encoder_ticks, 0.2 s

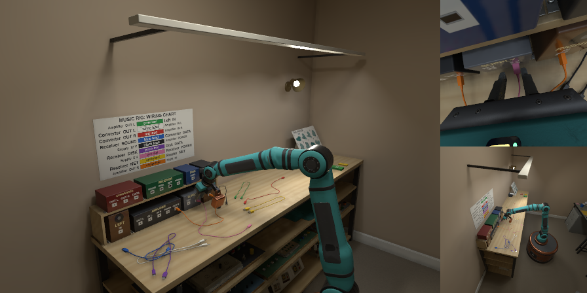R joints 1 9 100 -7 38 -167, 853 -30 73, 54 -9 -84, -16 -99 0, 32. Camera -100 1122 733, 55 -80 -24, -82 -57 -1
2058,2150,3188,1964,2484,149,32

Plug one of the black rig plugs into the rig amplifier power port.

2011,2143,3178,1945,2518,192,32
